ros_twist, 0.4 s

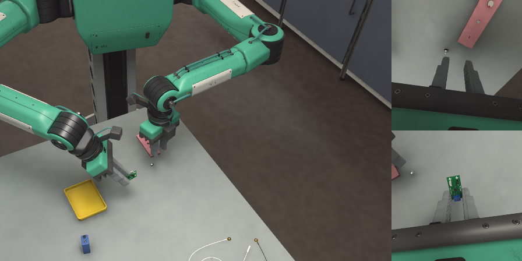R 671 -149 82, 20 56 -80, 97 -21 10, 19. L 583 -25 59, 0 0 -100, -48 88 0, 26. Camera 1401 -312 1030, -63 30 -71, 35 93 9

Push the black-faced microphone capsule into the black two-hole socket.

right_twist: {linear: {x: 0.020, y: -0.035, z: 0.016}, angular: {x: 0.26, y: -0.59, z: 0.50}}
right_gripper: {position: 0.000}
left_twist: {linear: {x: -0.004, y: -0.050, z: -0.048}, angular: {x: 0.00, y: 0.02, z: 0.25}}
left_gripper: {position: 0.026}
